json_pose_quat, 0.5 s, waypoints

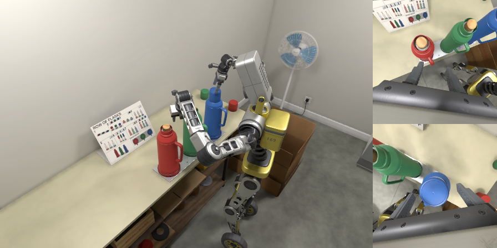R 382 -247 1207, 25 12 -96, 42 -91 0, 104. L 406 244 1279, 26 -32 -91, -77 -64 0, 55. Base. Camera -70 1161 2106, 33 -69 -64, -90 -43 0
{"right": {"position": [0.382, -0.247, 1.207], "rotation": [0.032, -0.967, -0.211, -0.138], "gripper": 0.104}, "left": {"position": [0.406, 0.244, 1.279], "rotation": [0.092, 0.885, -0.414, 0.192], "gripper": 0.055}, "base": [0.000, 0.000, 0.000]}

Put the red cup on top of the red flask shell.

{"right": {"position": [0.427, -0.339, 1.222], "rotation": [0.060, -0.932, -0.319, -0.162], "gripper": 0.108}}
